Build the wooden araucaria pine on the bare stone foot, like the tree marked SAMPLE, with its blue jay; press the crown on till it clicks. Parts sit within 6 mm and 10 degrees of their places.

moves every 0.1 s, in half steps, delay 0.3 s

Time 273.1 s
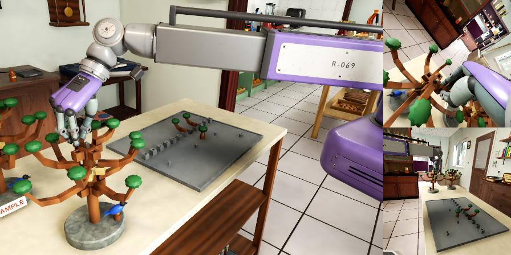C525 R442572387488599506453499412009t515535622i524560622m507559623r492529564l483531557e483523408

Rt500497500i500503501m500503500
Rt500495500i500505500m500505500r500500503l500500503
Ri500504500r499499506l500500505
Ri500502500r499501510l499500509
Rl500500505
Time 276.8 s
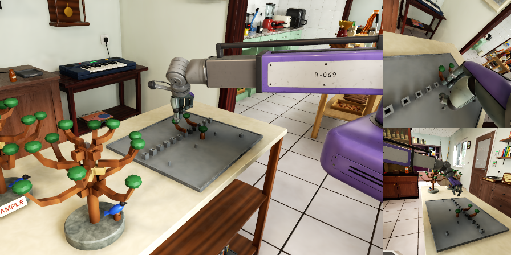C525 R494603493501600502520498598021t515530622i524565623m507565623r492532578l482532570e514550455

R506540555497534499500
R500530539498522501500
R499518520
R503506507500504500500
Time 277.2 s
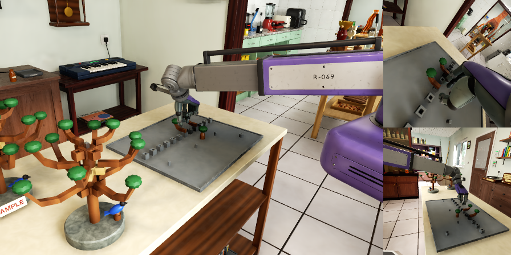C525 R498613507501600500552500585021t515530622i524565623m507565623r492532578l482532570e507558471

hold
hold
hold
R501504497
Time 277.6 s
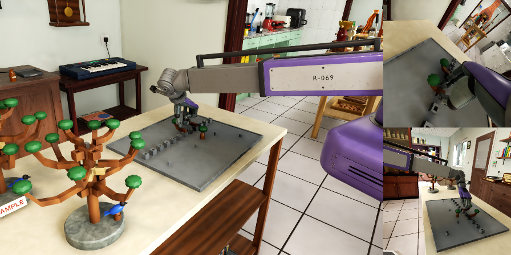C525 R498617511501600499558500582021t515530622i524565623m507565623r492532578l482532570e505560474

R501512497
R501518497
R502520499
R503518501
R503512501
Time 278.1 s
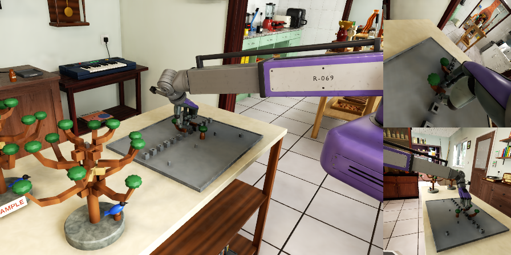C525 R498618511501600499558500582021t515530622i524565623m507565623r492532578l482532570e505562473

hold
R502500499
Rt500501500i500498500m500499500
Rt500505500i500495499m500496500
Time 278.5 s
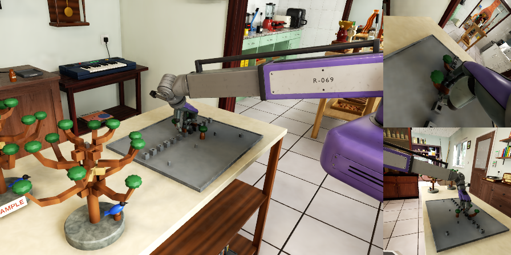C525 R498622511501600500558500582021t515530622i524565623m507565623r492532578l482532570e505565473

hold
R502500499i500496499m500496500
Rt500504500i500499500m500495500
Rt499504500
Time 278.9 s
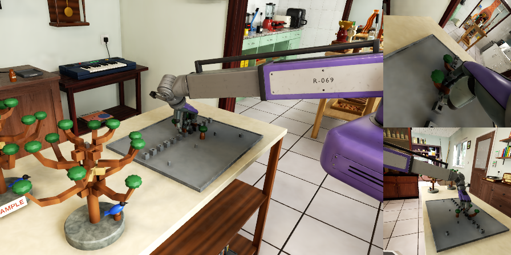C525 R498622511501600500558500582014t515533622i524561622m507562623r492532578l482532570e505565473

Rm500501500
Rt500499500i500499500m500501500
Ri500498500
Rt500505498i500501500m499496498
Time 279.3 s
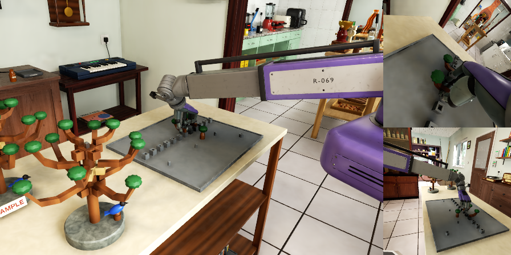C525 R498622511501600500558500582010t515536622i524561622m507561623r492532578l482532570e505565473

Rt501512496i499498499m499492497r500499496l501500498
Rt502519493i499494499m499489496l501499496
Ri499492498r500499496l502499496
Ri499492498m500490496r500499496l502499496
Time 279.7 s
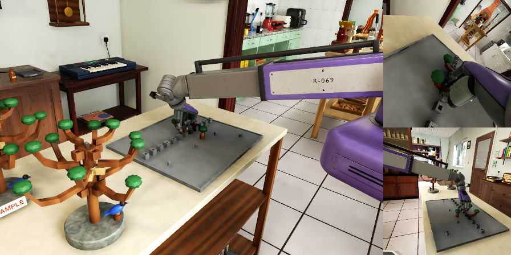C525 R498622511501600499558500582009t515537622i524561623m506560623r492532578l482532570e505565473

Rr500499496l502500496
Rr500499496l501499496
Rr500499496l501499496
Rr500499496l500499496
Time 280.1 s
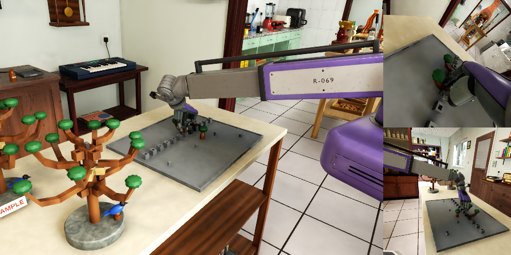C525 R498622511501600500558500582007t515538622i524560622m507560623r492530573l484531564e505565473

R503494501m499490495r500499496
R503488501r500499496
R504476499r500499496l500501498
R504466499
R498452488501496502500
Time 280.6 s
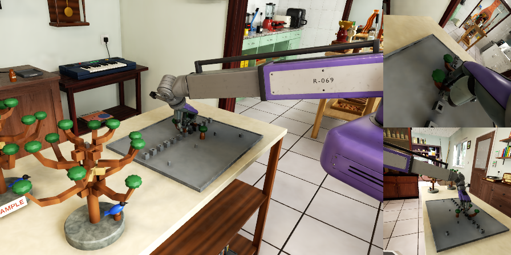C525 R498622511501600499558500582007t515538622i524560622m507559623r492529568l484530559e505565473

R485440467500488500500i499493498m499490496r499500497
R474432442500480500500
R463430424500474500500
R458432411500470500500
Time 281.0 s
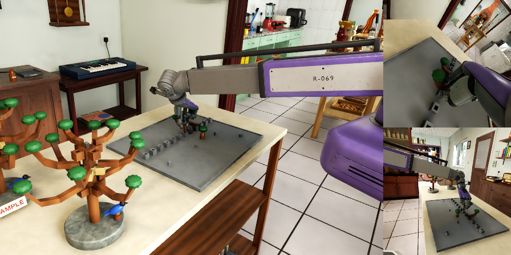C525 R497613508500600500555500583007t516538622i524560622m507559623r492528565l483531557e505558471

R452430401502466499500
R450432395501464502500
R446430390501462502500
R444432384501462502500
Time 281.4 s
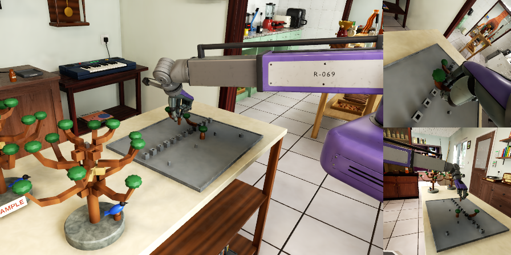C525 R488600492501600500538499592007t516538622i524560622m507559623r492528565l483531557e504547454

R442430381500460500500
R442432381500460500500
R443432378500458500500
R443434376499458503500
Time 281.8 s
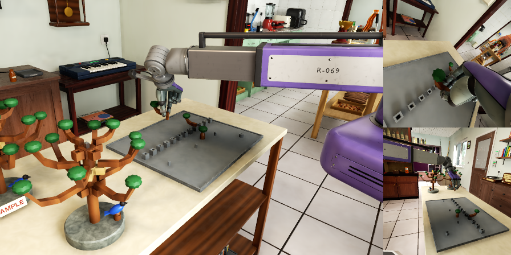C525 R479589473500600502517498599007t516538622i524560622m507559623r492528565l483531557e501536434

R440434375499456503500
R441436377499456503500
R443436376500458500500
R445440376500458500500
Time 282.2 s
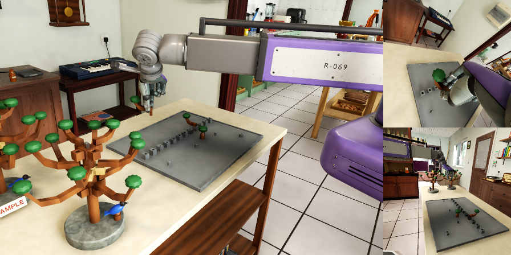C525 R468576449500600502489498599007t516538622i524560622m507559623r492528565l483531557e499525415

R445444376500458500500
R450450378499458503500
R452454379499458503500t500516493r500501498
R459464381498460501500
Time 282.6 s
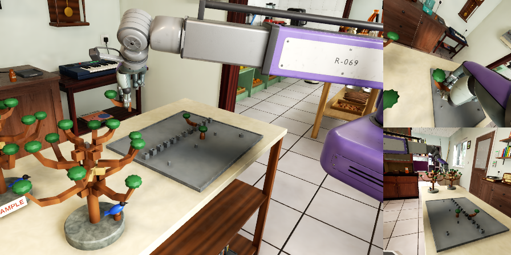C525 R456564425500600503462497592007t516538622i524560622m507559623r492528565l483531557e496516397

R464476383498462501500
R473492388497464499500
R479506394497466499500
R486522407497470499500
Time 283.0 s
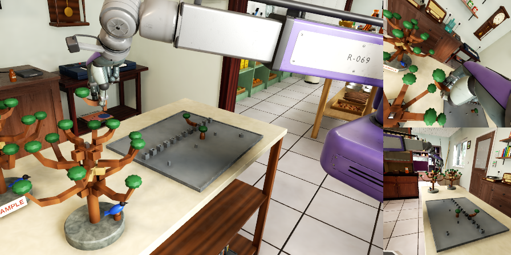C525 R447556402499600503439497579007t515538622i524560622m507559623r492529564l483531557e493510382

R491536424498476501500
R497544446498480501500
R503544469498486501500
R507534485497492499500
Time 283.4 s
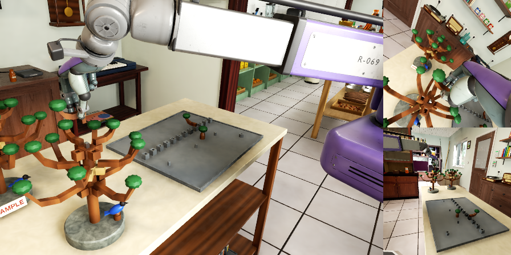C525 R444558382499600502423498564007t515538622i524560622m507559623r492529564l483531557e493512370

hold
R502504499
hold
hold
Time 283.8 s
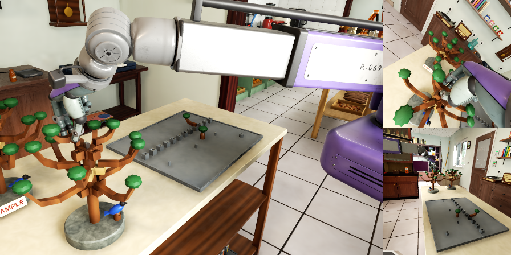C525 R444566376499600502418499557007t515538622i524560622m507559623r492529564l483531557e494518368

hold
hold
hold
R501498504
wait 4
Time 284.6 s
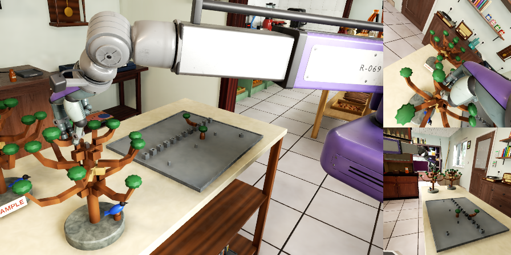C525 R444567376499600501418499557007t515538622i524560622m507559623r492529564l483531557e494518368

R500502500503498501500
R497504499
R497508499503498501500
R500510500
R501510502
R503510501
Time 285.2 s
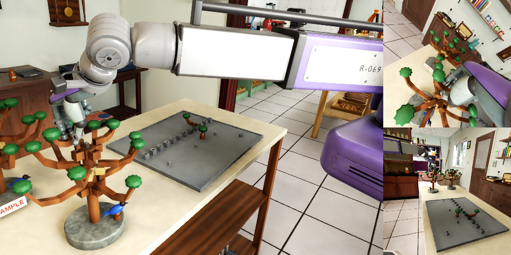C525 R443567376499600502417498556007t515538622i524560622m507559623r492529564l483531557e494519367

R503508501
R503508501
R503508501
R503508501
